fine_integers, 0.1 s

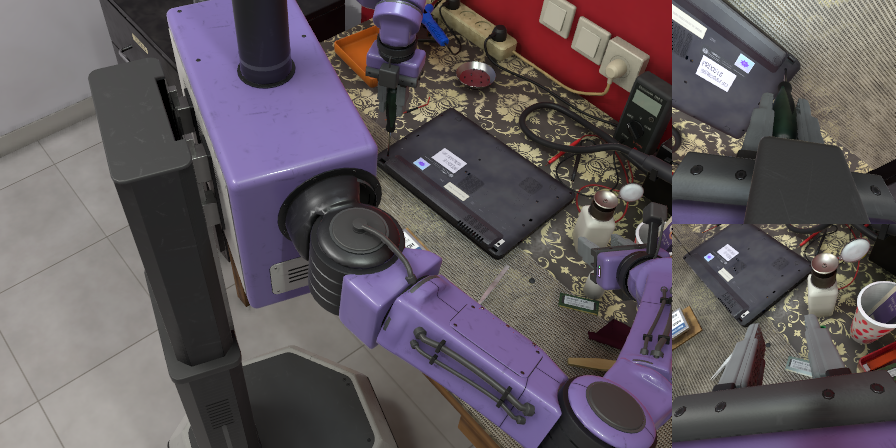R 512 -168 178, 20 79 -58, 97 -24 0, 42. L 342 259 161, 0 0 -100, -75 66 0, 23. Base. Camera -107 -685 1096, 21 59 -78, 94 -34 -1
51152,-16850,17787,-18709,-14621,-9707,4206,34169,25870,16149,12841,-28610,26,2319,0,0,0

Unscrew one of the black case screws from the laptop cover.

51167,-16810,17786,-18710,-14619,-9698,4206,34569,26049,15839,22301,-21974,-38,33,12,-1,-3
